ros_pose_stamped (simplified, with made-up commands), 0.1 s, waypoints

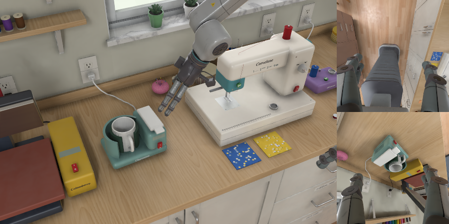R 490 -646 273, 41 -30 -86, 60 80 0, 126, tips 0 -77 146, 12 74 147, -12 73 147. L 410 -67 450, 0 0 -100, 0 -100 0, 126, tips 0 75 145, 12 -74 147, -12 -74 147. Camera 837 142 958, -30 -69 -66, -91 41 -2
right_pose: {position: {x: 0.4898, y: -0.6459, z: 0.2728}, orientation: {x: 0.307, y: 0.915, z: -0.081, w: 0.249}}
right_gripper: {position: 0.1261}
right_thumb: {thumb_x: 0.0000, thumb_y: -0.0769, thumb_z: 0.1455}
right_index: {index_x: 0.0115, index_y: 0.0740, index_z: 0.1474}
right_middle: {middle_x: -0.0115, middle_y: 0.0730, middle_z: 0.1471}
left_pose: {position: {x: 0.4096, y: -0.0665, z: 0.4504}, orientation: {x: -1.000, y: 0.000, z: 0.001, w: 0.001}}
left_gripper: {position: 0.1261}
left_thumb: {thumb_x: 0.0000, thumb_y: 0.0751, thumb_z: 0.1454}
left_index: {index_x: 0.0115, index_y: -0.0740, index_z: 0.1466}
left_middle: {middle_x: -0.0115, middle_y: -0.0740, middle_z: 0.1466}

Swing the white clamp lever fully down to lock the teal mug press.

right_pose: {position: {x: 0.4848, y: -0.6426, z: 0.2786}, orientation: {x: 0.311, y: 0.914, z: -0.084, w: 0.246}}
right_thumb: {thumb_x: 0.0000, thumb_y: -0.0753, thumb_z: 0.1455}
right_index: {index_x: 0.0115, index_y: 0.0741, index_z: 0.1462}
right_middle: {middle_x: -0.0115, middle_y: 0.0736, middle_z: 0.1471}
left_pose: {position: {x: 0.4099, y: -0.0662, z: 0.4503}, orientation: {x: -1.000, y: 0.000, z: 0.001, w: 0.000}}
